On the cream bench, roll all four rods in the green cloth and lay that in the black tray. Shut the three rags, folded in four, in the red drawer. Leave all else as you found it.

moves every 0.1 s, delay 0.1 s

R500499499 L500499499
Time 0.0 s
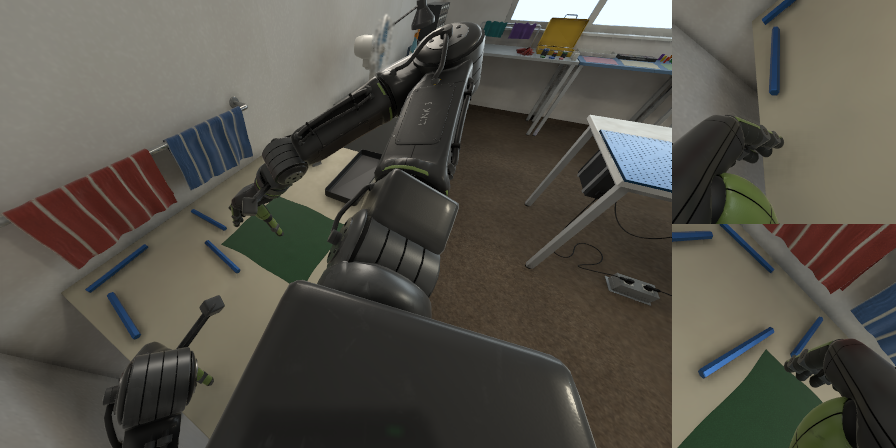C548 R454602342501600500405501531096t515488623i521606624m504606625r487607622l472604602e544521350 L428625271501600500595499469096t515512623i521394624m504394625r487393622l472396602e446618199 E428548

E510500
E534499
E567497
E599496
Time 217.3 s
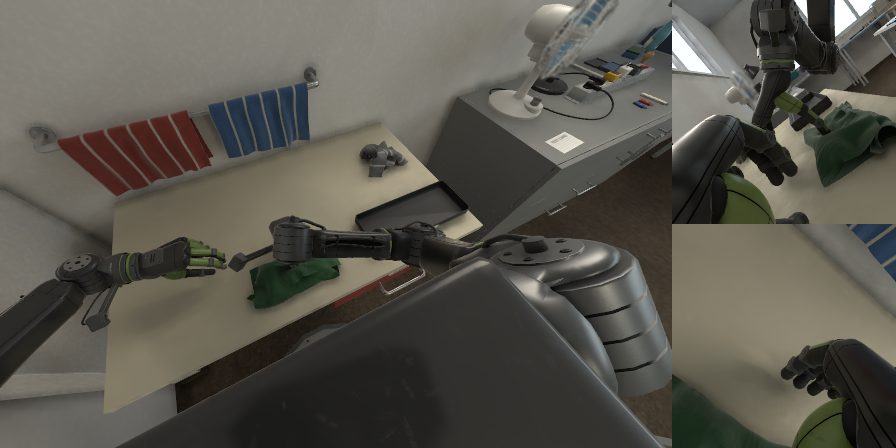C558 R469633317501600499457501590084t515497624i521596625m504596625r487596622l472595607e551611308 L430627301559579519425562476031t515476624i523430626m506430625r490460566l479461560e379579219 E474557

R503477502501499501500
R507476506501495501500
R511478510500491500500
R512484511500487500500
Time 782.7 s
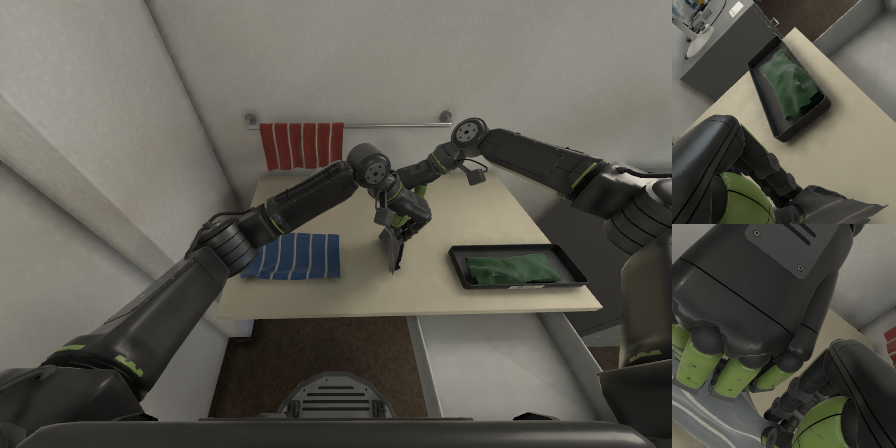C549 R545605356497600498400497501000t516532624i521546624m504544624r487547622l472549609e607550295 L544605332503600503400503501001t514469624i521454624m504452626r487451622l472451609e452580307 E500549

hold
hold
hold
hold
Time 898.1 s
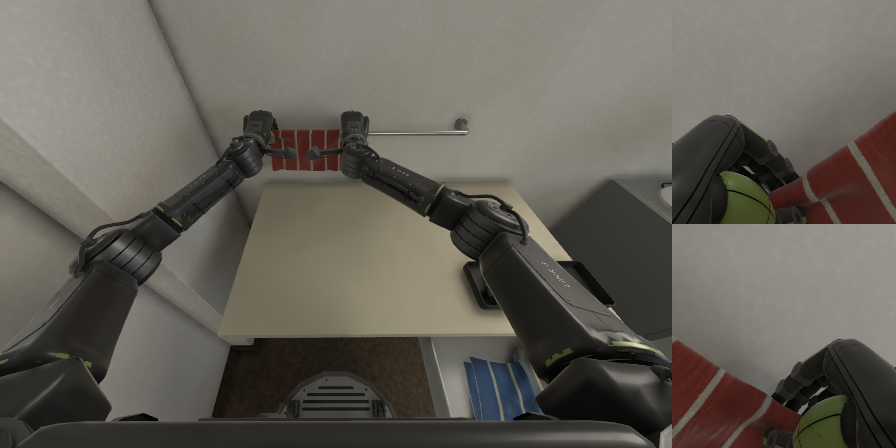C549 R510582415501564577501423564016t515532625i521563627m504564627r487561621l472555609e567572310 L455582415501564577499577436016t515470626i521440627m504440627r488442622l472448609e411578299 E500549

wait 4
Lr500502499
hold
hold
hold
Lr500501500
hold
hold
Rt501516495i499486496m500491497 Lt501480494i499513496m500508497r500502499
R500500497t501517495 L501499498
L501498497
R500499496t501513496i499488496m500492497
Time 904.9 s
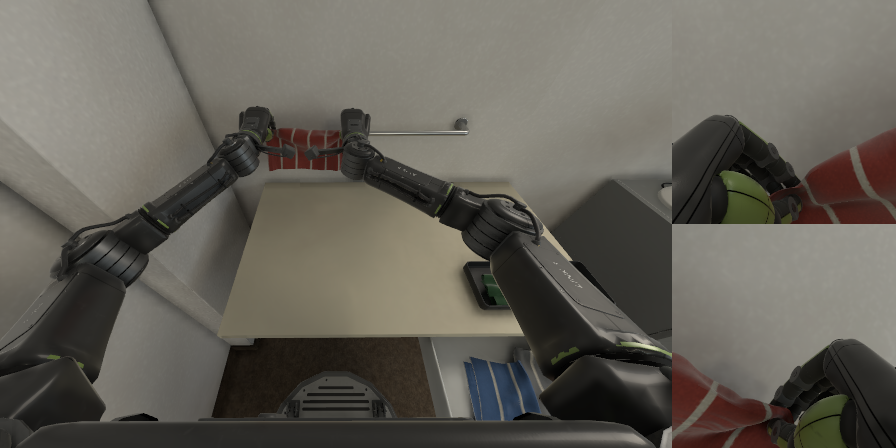C549 R510577409501564577501423564000t514541623i521554625m504556625r488560621l472552609e571571309 L455577410501565576499576435000t515460623i521445626m504446625r488443621l472449609e407577297 E500549

R501485490t504524489i499485493m500492496r500498500 L501485490i500516493m500507497
R501483490 L501482490500500499500
R501482490 L501482490t503476489i499517493
R501482490i500484493r500498500l501499500 L500482491l501501500
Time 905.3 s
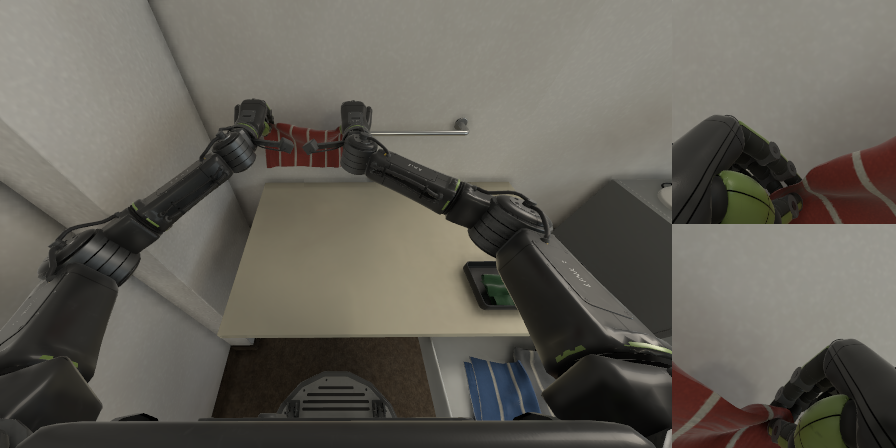C549 R510571405501564577500423564000t514541623i520554625m504556625r488558621l472552609e573569309 L455571406501564577500577436000t517459623i524445626m504445625r488445620l472449609e405575296 E500549

R501481492 L500481492m501508496e495489501
R501480493t504524489 L501480492e496487502
R500481492r500498500 L501481492
R501481492m501492497 L501481492
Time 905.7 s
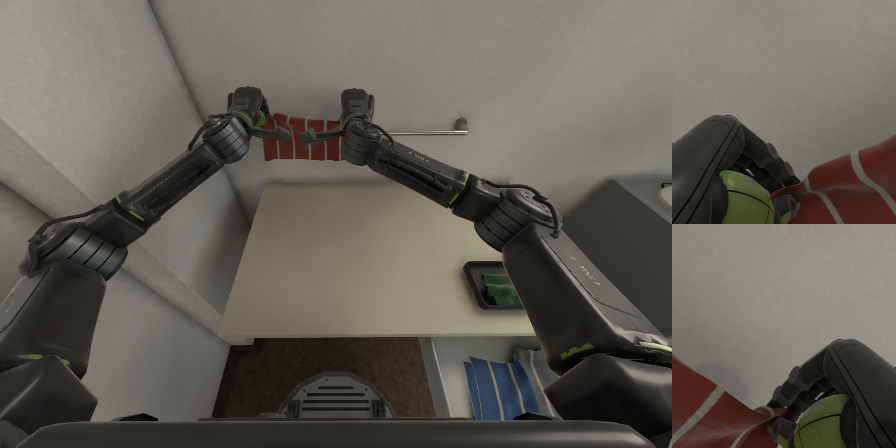C549 R510563402501564577500423564000t514543623i522554625m504555625r488556621l473551609e575566310 L455563403501564577500577436000t515459623i521445626m505446625r488445620l473450609e403571296 E500549

R501482490e503491501 L501482490
R501483489r500498499e503490501 L501482488
R500484487 L500484487
R500485486 L500485486
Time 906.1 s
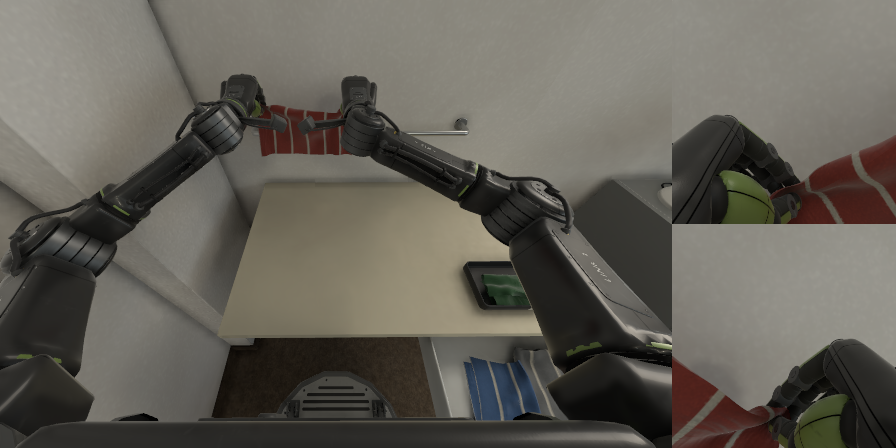C549 R510556398501564577500423564000t514543623i522554625m504555625r488554620l473551609e576562310 L455556399501564577500577436000t515459623i521445626m505446625r488445620l473450609e401568296 E500549

R501488484 L501488484
R502492482 L502491483
R503497482499500500500 L502497482499500500500
R503502482497500500500 L503502481497500500500
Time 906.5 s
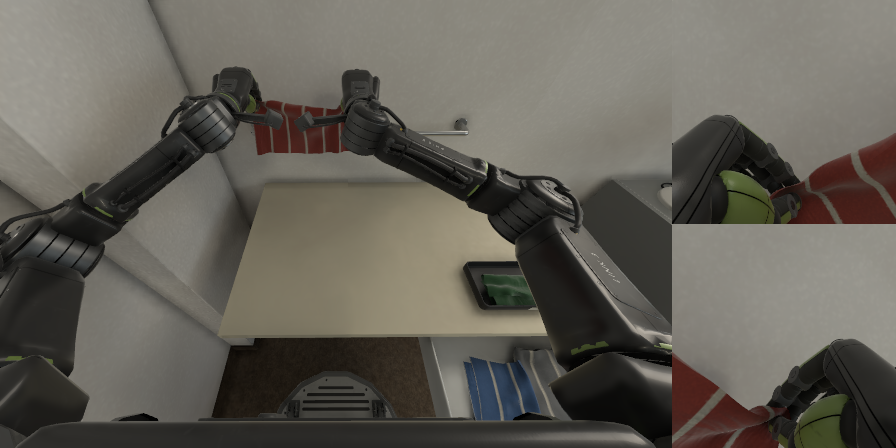C549 R510552391501564577500423564000t514543623i522554625m504555625r488553620l473551609e578561310 L455552392501564577500577436000t515459623i521445626m505446625r488445620l473450609e398566294 E500549

R503505482496500500500e507500498 L504505482496500500500
R503507483496500500500e507500498 L503506483496500501500
R504509484495500500500 L503509484496500501500
R504511485495500501500 L504511486495500500500
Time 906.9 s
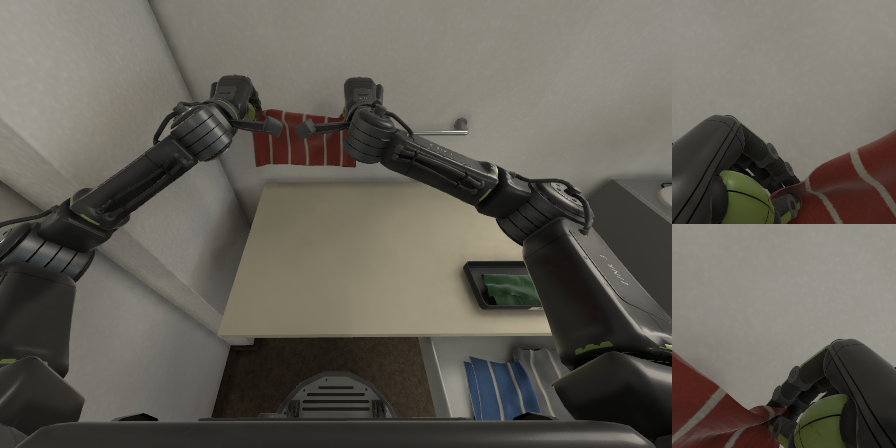C549 R511555384501569573500427569000t514543623i522554625m504555625r488553620l473551609e581561309 L456555385500568573500573432000t515459623i521445626m505446625r488445620l473450609e395566292 E500549

R504512488496500501500 L504513488495500500500e497500497
R505514490496500500500 L504514489496500500500
R505515491496500500500 L505515491497500500500
R505516492496500500500 L506515493496500500500
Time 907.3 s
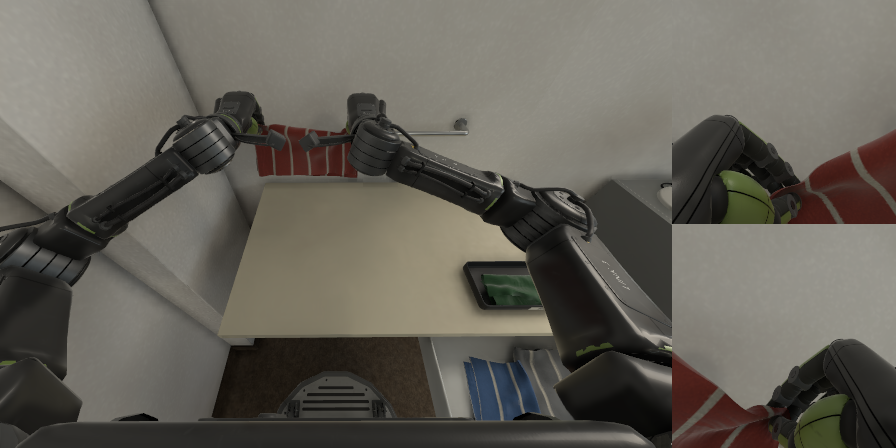C549 R513562379501573568500432573000t514543623i522554625m504555625r488553620l473551609e584563308 L457562380501573568500568427000t515459623i521445626m505446625r488445620l473450609e394567290 E500549

R505514495497500500500 L505514495497500500500
R505512497498500500500 L504513496498500500500
R503509497498500500500 L503509497498500500500
R502506498 L503505498
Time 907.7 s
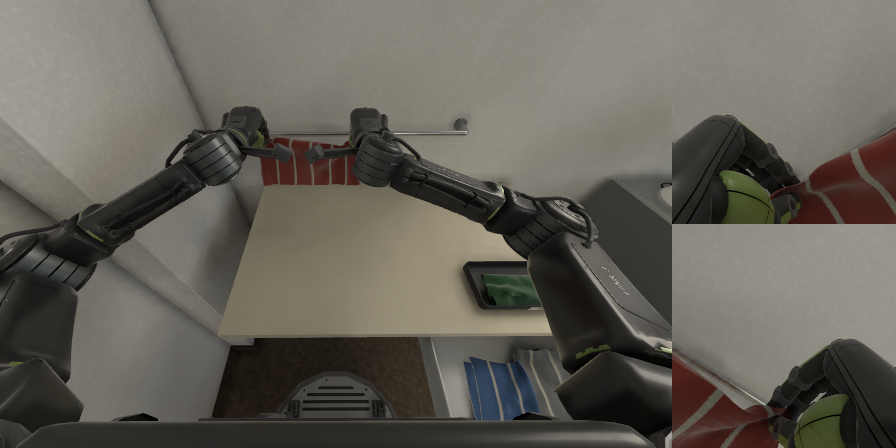C549 R515568377501576565501435576000t514543623i522554625m504555625r488553620l473551609e586567306 L459568378501576565500565424000t515459623i521445626m505446625r488445620l473450609e394570290 E500549

L501503499
R501500499
hold
L501498499
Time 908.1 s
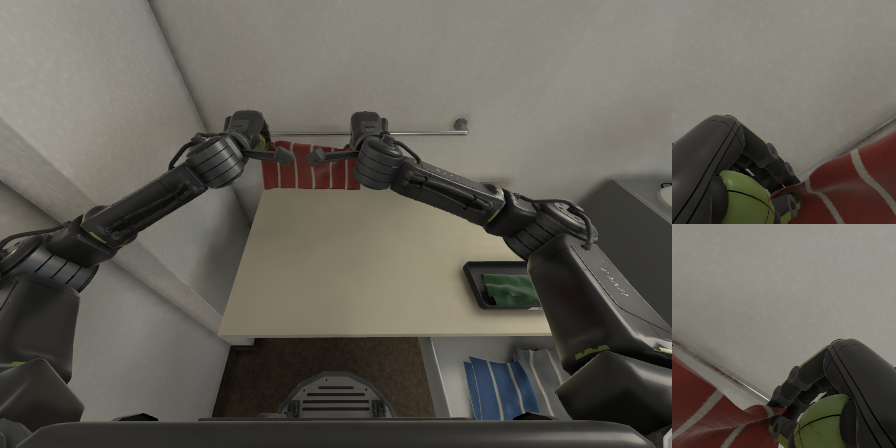C549 R515569377501576564500436576000t514543623i522554625m504555625r488553620l473551609e586568306 L459570378501576565500565424000t515459623i521445626m505446625r488445620l473450609e395571290 E500549

hold
hold
hold
hold
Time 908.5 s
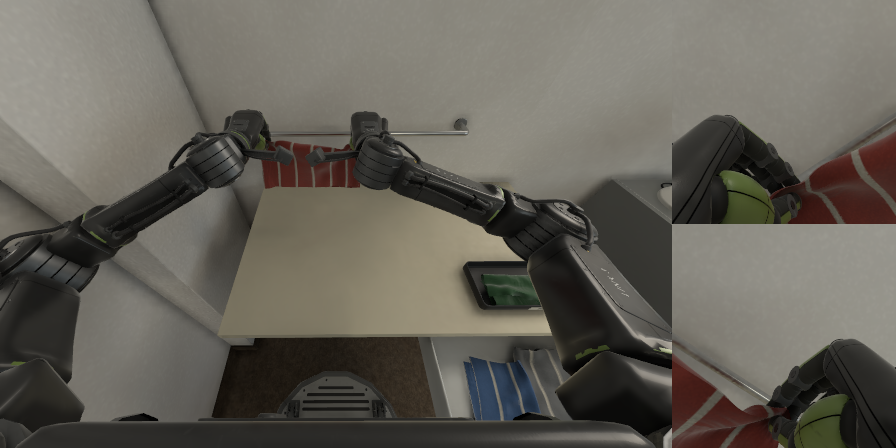C549 R515569377501576564500436576000t514543623i522554625m504555625r488553620l473551609e586568306 L459569378501576565500565424000t515459623i521445626m505446625r488445620l473450609e395571290 E500549

hold
hold
hold
hold
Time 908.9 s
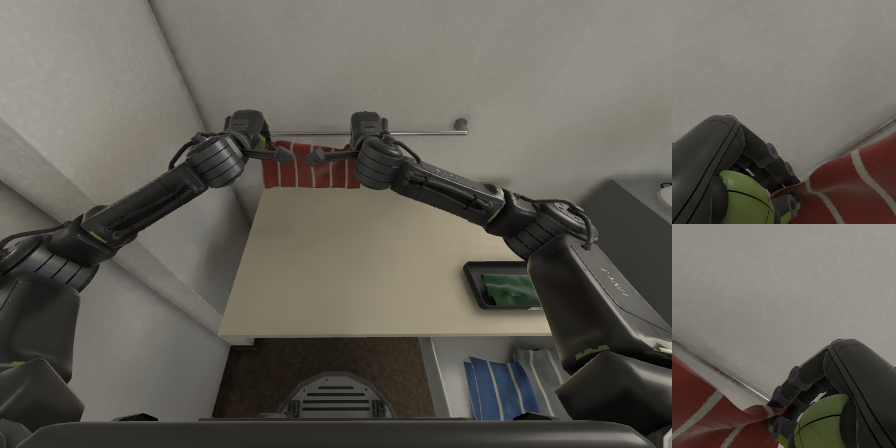C549 R515569377501576564500436576000t514543623i522554625m504555625r488553620l473551609e586568306 L459569378501576565500565424000t515459623i521445626m505446625r488445620l473450609e395571290 E500549

hold
hold
hold
hold
